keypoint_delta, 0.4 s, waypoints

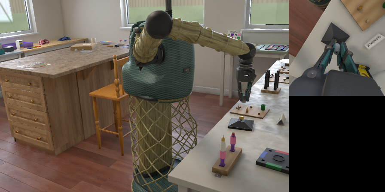R 479 503 1417, 0 100 0, 99 0 -12, 17. Base. Camera 655, -2 32 95, 100 5 0

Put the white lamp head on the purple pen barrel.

R445486390517501487481501510 B500500500
